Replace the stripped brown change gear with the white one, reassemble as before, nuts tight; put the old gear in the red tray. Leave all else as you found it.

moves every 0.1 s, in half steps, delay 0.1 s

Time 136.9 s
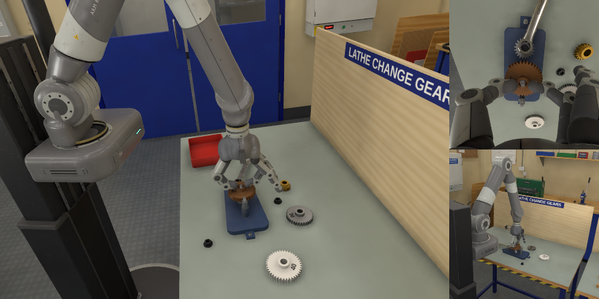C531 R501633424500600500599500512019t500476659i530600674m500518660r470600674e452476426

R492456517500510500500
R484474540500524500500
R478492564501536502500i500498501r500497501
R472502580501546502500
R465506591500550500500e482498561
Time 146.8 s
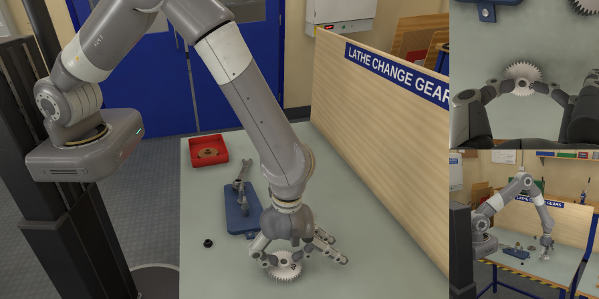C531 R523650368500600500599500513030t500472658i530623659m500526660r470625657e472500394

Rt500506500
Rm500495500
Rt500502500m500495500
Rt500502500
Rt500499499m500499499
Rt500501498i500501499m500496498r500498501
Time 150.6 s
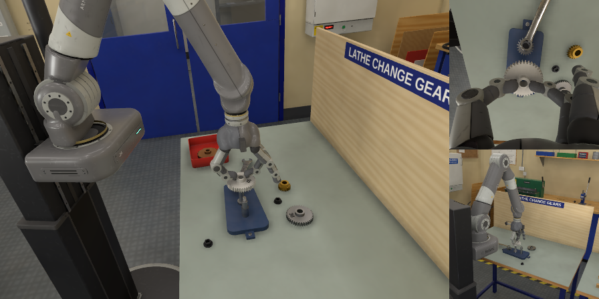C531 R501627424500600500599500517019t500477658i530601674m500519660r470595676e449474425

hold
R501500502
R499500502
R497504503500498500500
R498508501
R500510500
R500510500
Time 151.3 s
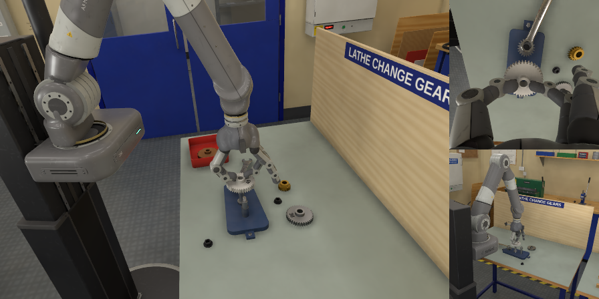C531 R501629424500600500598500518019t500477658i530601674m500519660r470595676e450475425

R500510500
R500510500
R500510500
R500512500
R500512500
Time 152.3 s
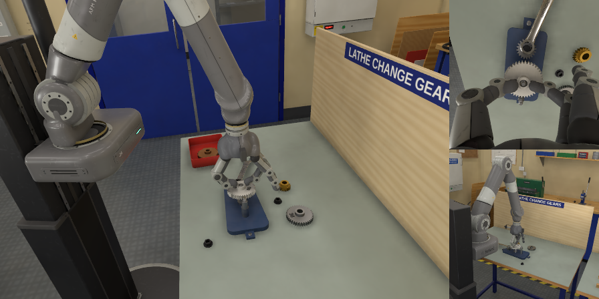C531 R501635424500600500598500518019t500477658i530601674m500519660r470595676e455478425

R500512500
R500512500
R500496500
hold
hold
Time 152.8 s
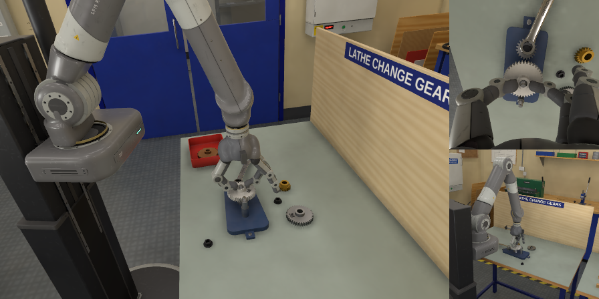C531 R501636424500600500598500518019t500477658i530601674m500519660r470595676e456479425

hold
hold
hold
R500502500
R500506500
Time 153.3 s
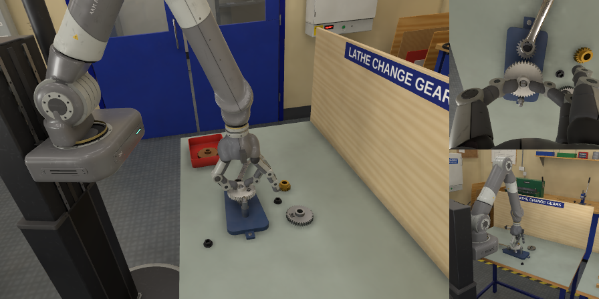C531 R501636424500600500598500518019t500477658i530601674m500519660r470595676e456479425

R501508502
R501510502
R501510502
R501512502
R501512502
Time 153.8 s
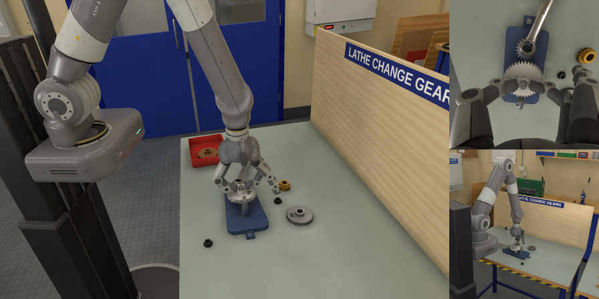C531 R501639424500600500598500518019t500477658i530601674m500519660r470595676e458480425

R501510502
R501510502
R501510502
R501510502
R501510502
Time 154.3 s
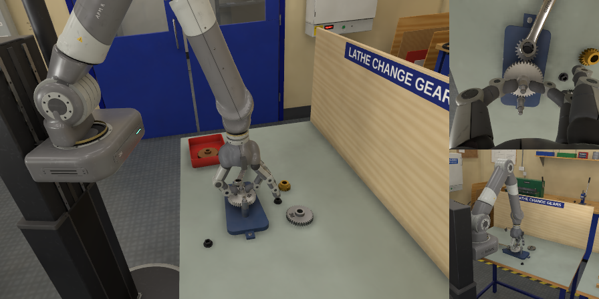C531 R501641424500600500598500518019t500477658i530601674m500519660r470595676e460482425

R501510502
R501510502
R501510502
hold
R500500500
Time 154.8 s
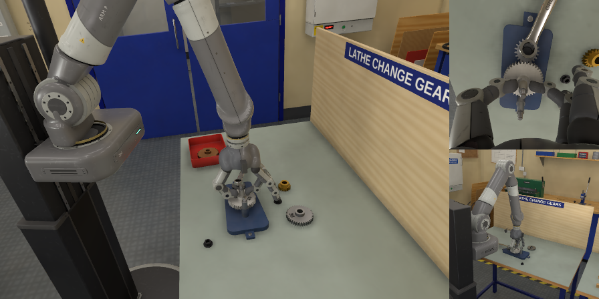C531 R501644424500600500598500518019t500477658i530601674m500519660r470595676e462484425

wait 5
Rt500506497r500499500
R501500502t500503499m500496498
Rt500499500m500501500r500501500
Rt500498500m500502500r500501500
Rt500496500m500504500
Rt500495500m500505500
Rt500497500i500511493r500514492
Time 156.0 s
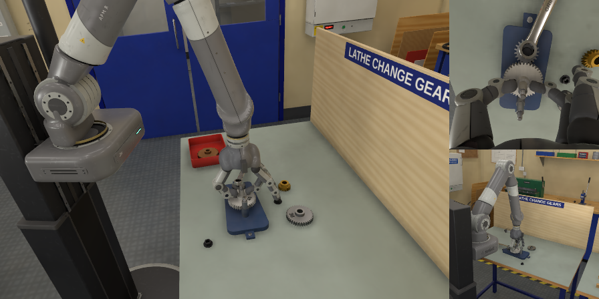C531 R501644424500600500598500518025t500474658i530601674m500522660r470596676e462484425

Rt500499500i500514491r500517491
Ri500514491r500520488
Ri500512491r500516489
Rt500501500i500509492r500511491
Rr500508493
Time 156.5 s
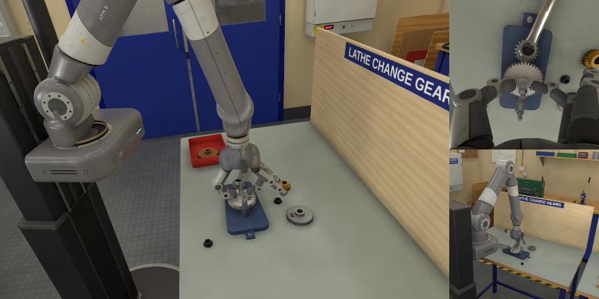C531 R501644424500600500598500518028t500473658i530618663m500524660r470620662e462484425

Ri500505496
Ri500507494r500503497
R500482500
R500456500
R501436502
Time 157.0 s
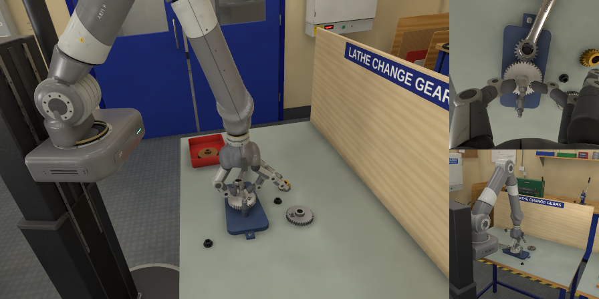C531 R501639424500600500598500518027t500473658i530623659m500524660r470624657e458481425

R505430503t500498500i500502498m500502500
R527446513499502502500
R551470527m500502500
R573490538501502502500
R585500545500504500500i500503497
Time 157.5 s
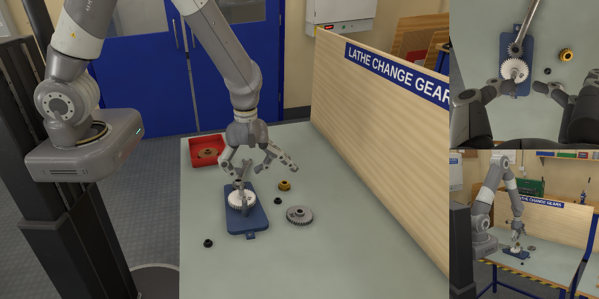C531 R511627430500600500599500516031t500472658i530623659m500526660r470624657e454478428

R589500546500504500500
R590500548500504500500
R580516540501504498500
R563538532501502498500
R539548520499502498500
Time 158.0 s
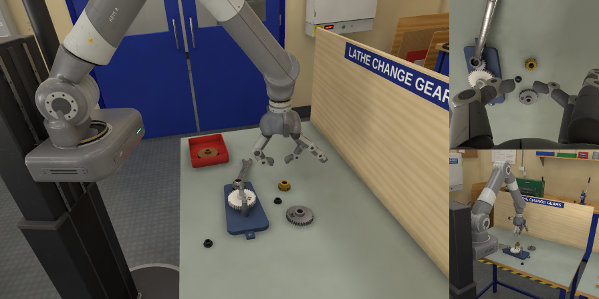C531 R534631441499600500599501513031t500471658i530622659m500526660r470624657e468489434

R517548510
R502532501
R499512498501500498500
hold
hold
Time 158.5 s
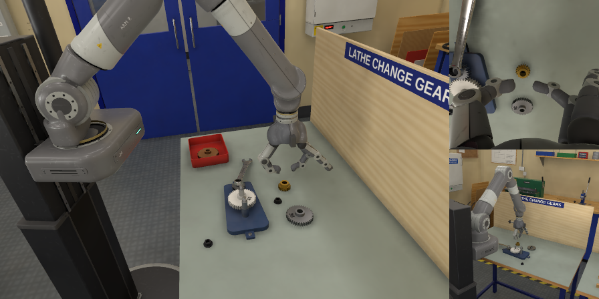C531 R536638443500600500599500512031t500471658i530622659m500526660r470624657e472494435

hold
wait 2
R498516499
R498534499
R500540500
R500538500
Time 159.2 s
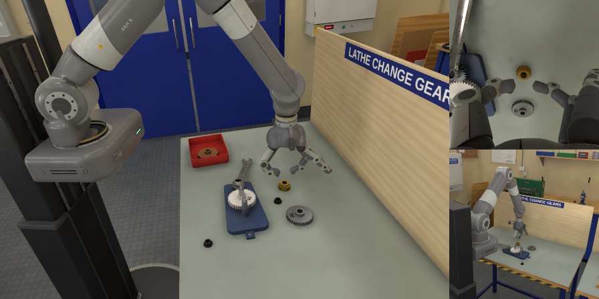C531 R536643442500600500599500512031t500471658i530622659m500526660r470624657e475497436

R500532500
R500524500
R500514500
hold
hold
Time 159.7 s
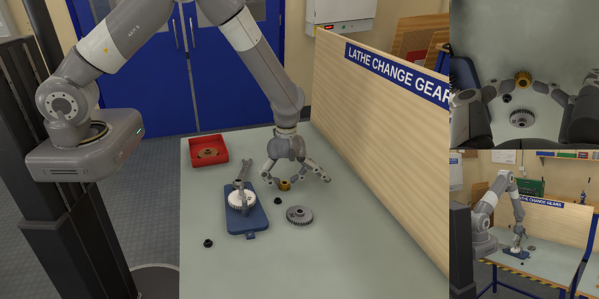C531 R536650442500600500599500512031t500471658i530622659m500526660r470624657e478501436

hold
Rt500505500i500502498m500496500
Rm500495500
Rt500505500m500495500
Rt500504500m500495500
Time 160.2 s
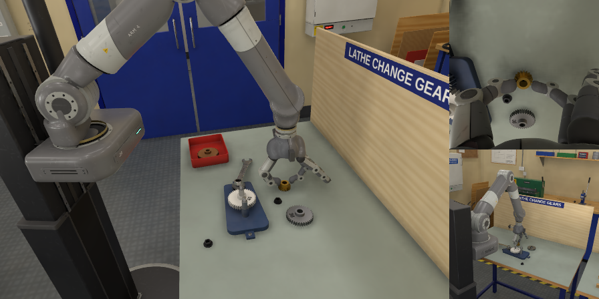C531 R536650442500600500599500512023t500476658i530621660m500522660r470624657e478501436

Rm500495500
Rt500498500m500495500
Rt500499499m500499499
Rt500501498i500502498m500496498r500498502
R500500500t500503498i500499501r500495504
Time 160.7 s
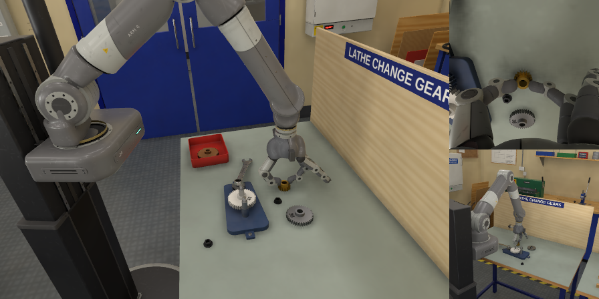C531 R536650442500600500599500512019t500476658i530621660m500518660r470624657e478501436

Rt500504498i500498502m500495498r500494505
Ri500496503m500494497r500492506
Rt500505498i500495504m500493497r500493505
Ri500495504m500492497r500492506
R500496500t500506497i500493505r500493505
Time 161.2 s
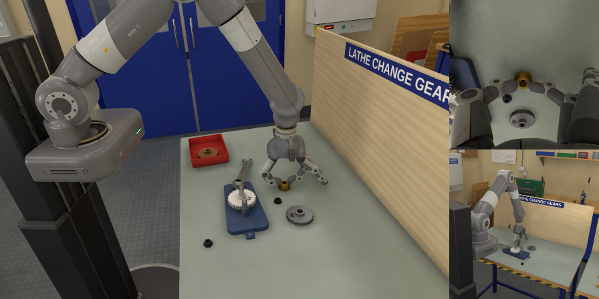C531 R536650442500600500599500512019t500476658i530616665m500518660r470614665e478501436

R500474500t500507497i500495504m500491496r500492505
R500450500i500496503m500490495r500492505
R500434500i500495503r500492505
R498430499t500507497i500497502m500489495r500492504
R490430492r500492504
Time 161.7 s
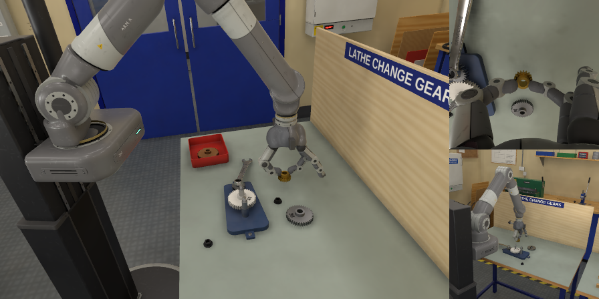C531 R536636442500600500599500512019t500476658i530608670m500518660r470603672e471493435

R473436485i500497502r500492504
R448456471
R425480461
R413494454
R410498450
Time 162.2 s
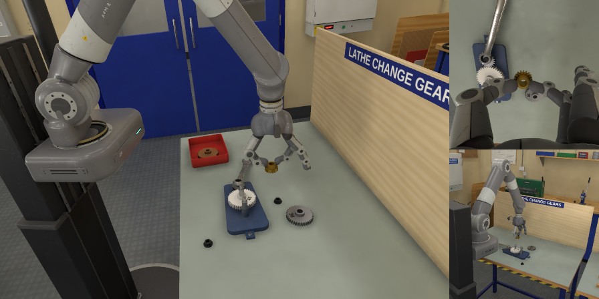C531 R520626434501600500599499512019t500476659i530605672m500518660r470595676e457480430

R414500451
R422500457
R444504470
R466506482
R486504494
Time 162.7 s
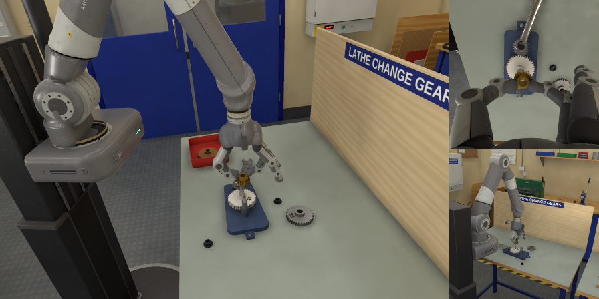C531 R502627424501600500599499512019t500476659i530605672m500518660r470595676e449474425

hold
R500500500
hold
hold
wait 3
R500500500500502500500
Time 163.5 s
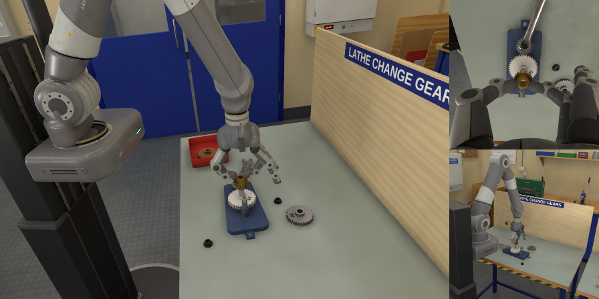C531 R501627424500600500599500512019t500476659i530605672m500518660r470595676e449474425

R498504501
R498508501
R500510500
R500510500
R500508500
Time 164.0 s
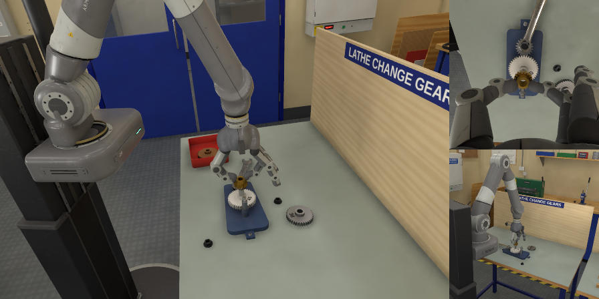C531 R501630424500600500599500511019t500476659i530605672m500518660r470595676e451476425

R500508500
R500510500
R500510500
R500510500
R500510500
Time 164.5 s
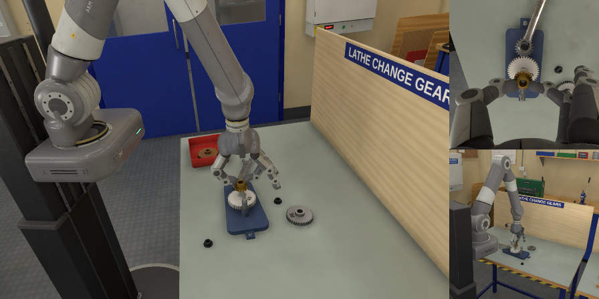C531 R501633424500600500599500511019t500476659i530605672m500518660r470595676e453477425

R500510500
R500510500
R500510500
R500510500
R500510500
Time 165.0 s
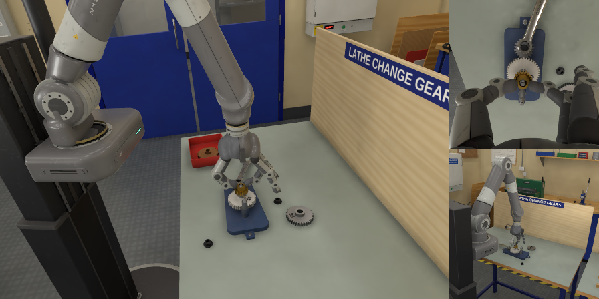C531 R501636424500600500599500511019t500476659i530605672m500518660r470595676e456479425

R500510500
R500510500
R500510500
R500508500
hold
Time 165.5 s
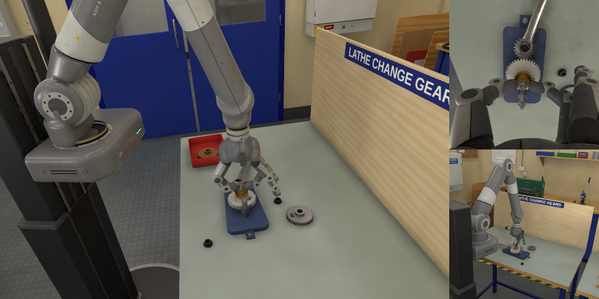C531 R501638424500600500599500511019t500476658i530605672m500518660r470595676e458480425

R500500500
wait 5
Rt500504498m500494497
Rt500500499m500499500
Rt500498500m500502500
Rt500497500m500503500
Rt500495500m500505500
Rt500497500i500508494m500506500r500512494
Rt500499500i500514490m500504500r500520489
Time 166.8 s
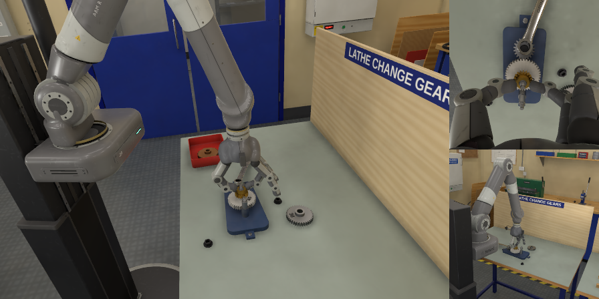C531 R501638424500600500599500511025t500473658i530605672m500521660r470595676e458480425

Ri500515489r500520488
Ri500512491r500517488
Ri500507494r500512491
Rt500501500i500505496r500509493
hold
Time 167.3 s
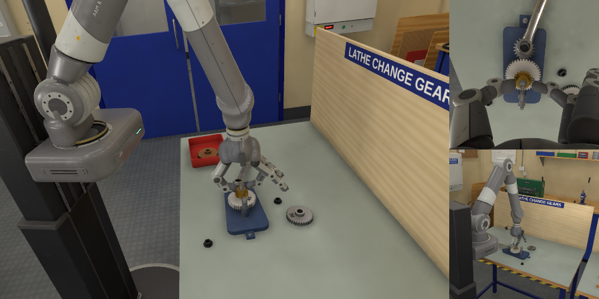C531 R501638424500600500599500511028t500473658i530621660m500524660r470622660e458480425

hold
R500476500r500501499
R502452499t500498500i500501499m500502500
R515448494
R536458486
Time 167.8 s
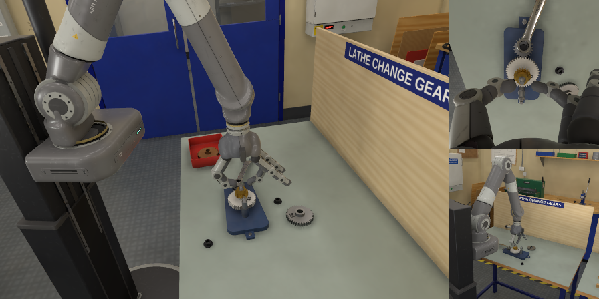C531 R502631424500600500599500512029t500473658i530624657m500525660r470623658e452476425

R560478477
R577494470
R585502468
R588502467
R590500467500498500500
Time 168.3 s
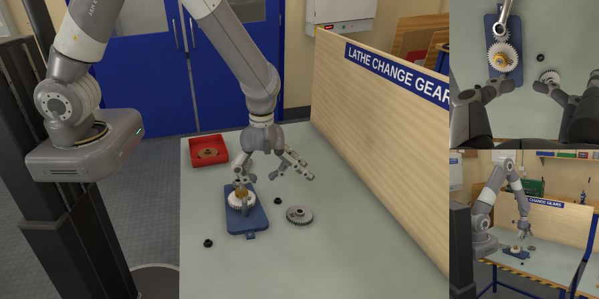C531 R521627416500600500599500511031t500471658i530625657m500526661r470623658e460482421

R587504468
R573524472
R555544481
R530548490
R510542497
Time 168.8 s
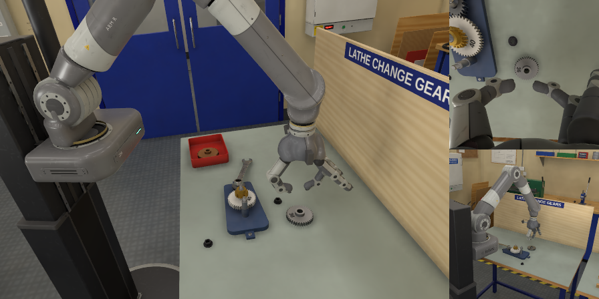C531 R541634409499600500599501512032t500471658i530625657m500526661r470623658e473495417

R498524501
hold
hold
hold
R500500500
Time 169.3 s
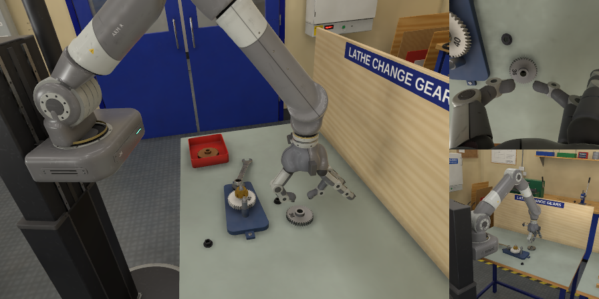C531 R541638409500600500599500512032t500471658i530625657m500526661r470623658e475496417

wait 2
R500516500499500498500
R500534500501500496500
R498540501501500496500
R498538499501500496500
R498534501
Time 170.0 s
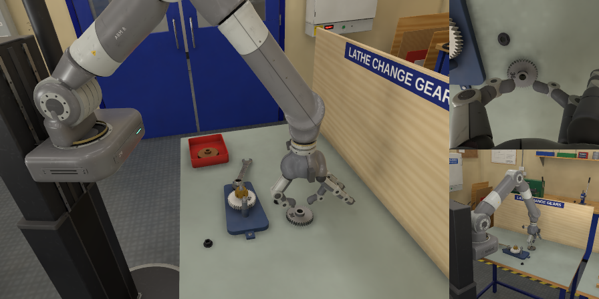C531 R541645409502600500599498512032t500471658i530625657m500526661r470623658e477500416

R500526500
hold
R500502500
hold
hold
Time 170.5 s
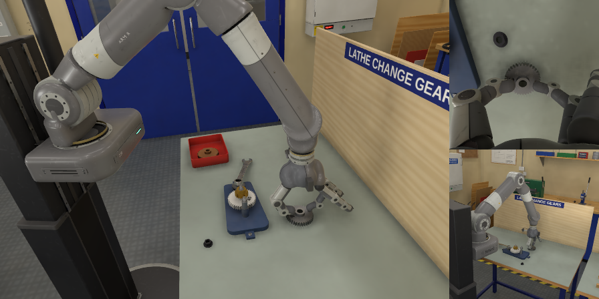C531 R541650409503600501599497512032t500471658i530625657m500526661r470623658e479502416

Rt500506500m500495500
hold
Rm500494500
Rt500504500m500494500
Rt500498499m500494499
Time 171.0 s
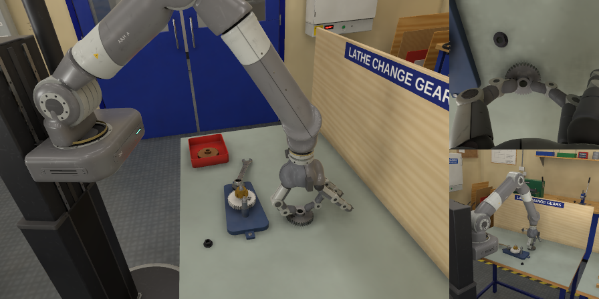C531 R541650409503600501599497512021t500476659i530625657m500520661r470623658e479502416

Rm500494499
Rt500501498m500496498r500501499
Rt500507497i500495504m500489494r500498501
Rt500512495i500493506m500483490r500494505
Rt500513494i500493506m500480488r500492507
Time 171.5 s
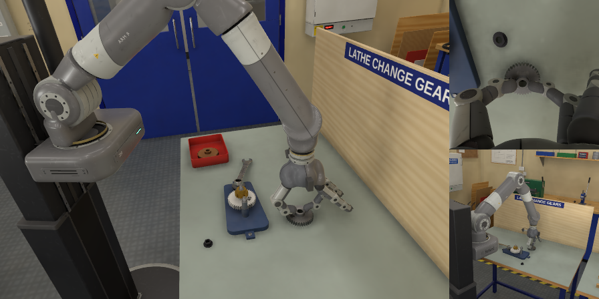C531 R541650409503600501599497512019t500475658i530621660m500517660r470618662e479502416

Rt500515493i500492506m500479487r500493505
Ri500492506r500494504
Ri500492506m500478487r500495503
Ri500492505r500493505
Ri500492505r500492505
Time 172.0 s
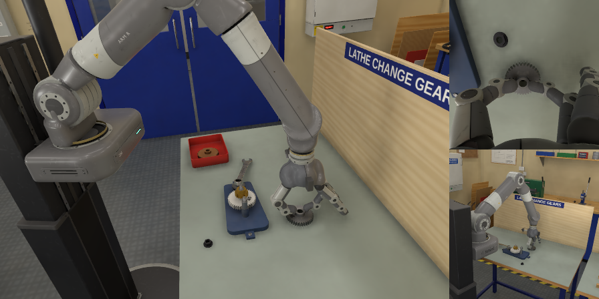C531 R541649409503600500599497512018t500476658i530610668m500518661r470609669e479502416

R500498500i500492505r500494504
R500476500i500492505r500499500
R500452500r500499500
R499434498
R498428499i500499500r500497502
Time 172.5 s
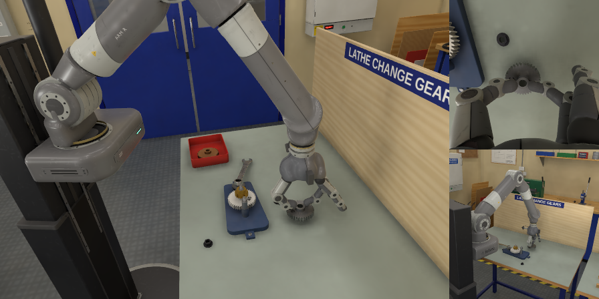C531 R541641409503600501599497512018t500476659i530600675m500517661r470603673e475497416

R490426501r500496502
R473432501
R445454503499500502500i500498501r500498500
R418476502i500497501r500498501
R404492504501498504500r500497501
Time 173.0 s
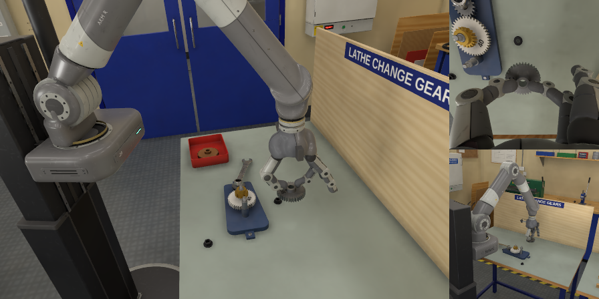C531 R529627409503600500599497512018t500476659i530598675m500517661r470599675e462484418

R397496503i500497501r500496502
R403498502499498504500
R414498503
R439502504
R463506502501498502500
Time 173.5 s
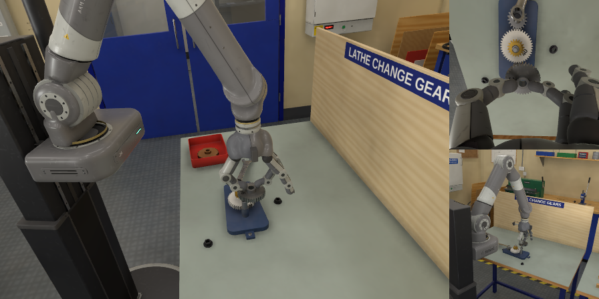C531 R505627410501600500599499514018t500476659i530595676m500517661r470595676e450475418

R485504500
R498500499
hold
hold
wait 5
R500500500500498500500
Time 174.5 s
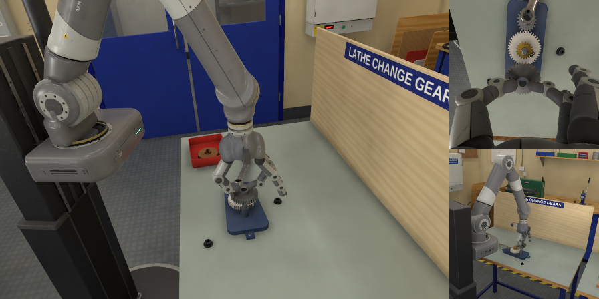C531 R503628410500600500599500515018t500476659i530595676m500517661r470595676e450475418

R500504500
R500508500
R500508500
R500508500
R498508501
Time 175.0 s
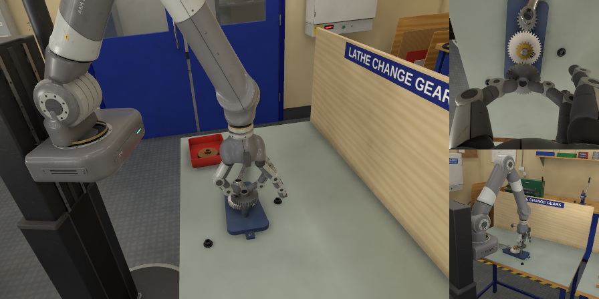C531 R503630410500600500599500516018t500476659i530595676m500517661r470595676e452477417

R498508501
R500508500
R500508500
R500508500
R500508500
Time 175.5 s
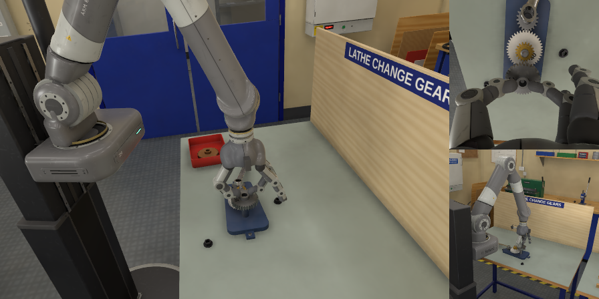C531 R503633410500600500599500516018t500476659i530595676m500517661r470595676e454478417

R500510500
R500508500
R500508500
R500508500t500515491i500499500m500479488
R500508500
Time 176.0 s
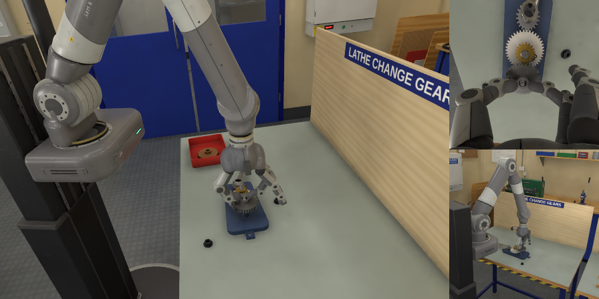C531 R503636410500600500599500516018t500476659i530595676m500517661r470595676e457480417

R500508500
R500508500
R500506500
R500498500
hold
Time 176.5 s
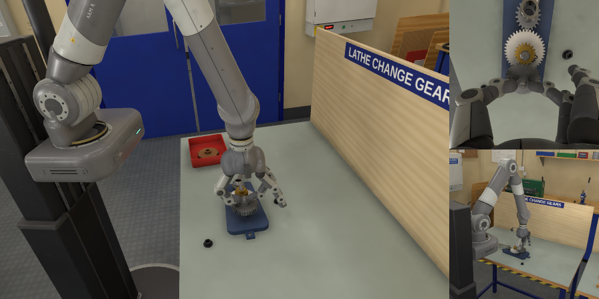C531 R503638410500600500599500516018t500476659i530594676m500517661r470595676e458481416

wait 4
R500500500t500513493m500482490
Rt500506497m500492496
Rt500499500m500501500
Rt500498500m500502500
Rt500496500m500504500
Rt500495500m500505500
Rt500497500i500514493m500506500r500514492
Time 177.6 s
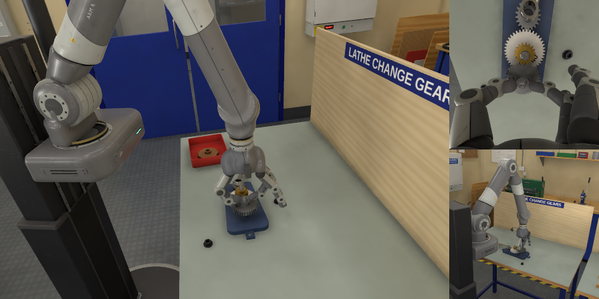C531 R503638410500600500599500516024t500473659i530594676m500520661r470595676e458481416

Rt500499499i500520489m500505499r500520488
Rt500501499m500503499r500521487
Ri500515489r500515489
Ri500512491r500511492
Ri500510493r500508494
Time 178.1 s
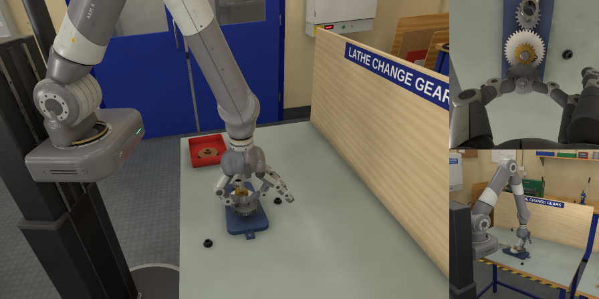C531 R503638410500600500599500516029t500473658i530618662m500525660r470619661e458481416

Rr500505496
Ri500502498r500502498
hold
R500498500i500503497
R500478500
